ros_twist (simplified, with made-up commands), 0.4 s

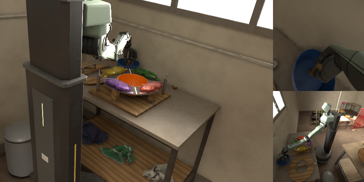R 848 337 86, 0 -1 -100, 100 6 0, 23, tips 20 33 148, 28 74 150, 5 76 150, -16 70 146. Base. Camera -693 -755 777, 76 48 -45, 58 -80 13

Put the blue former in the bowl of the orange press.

twist: {linear: {x: 0.002, y: -0.082, z: 0.134}, angular: {x: -0.01, y: -0.02, z: -0.07}}
gripper: {position: 0.008}
thumb: {thumb_x: 0.001, thumb_y: 0.009, thumb_z: -0.003}
index: {index_x: -0.001, index_y: -0.004, index_z: -0.002}
middle: {middle_x: 0.000, middle_y: 0.000, middle_z: 0.000}
ring: {ring_x: 0.000, ring_y: 0.000, ring_z: 0.000}
cmd_vel: {linear: {x: 0.000, y: 0.000}, angular: {z: 0.000}}
